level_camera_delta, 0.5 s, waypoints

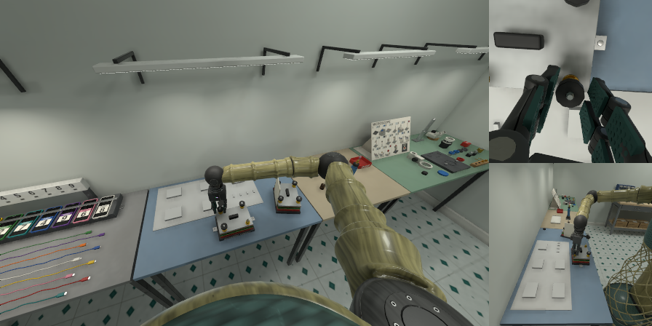R -129 718 508, 0 100 0, -100 0 -7, 36. Base. Camera 829, 0 64 77, 100 0 0

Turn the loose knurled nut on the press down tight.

R500500500500620501482 B500500500
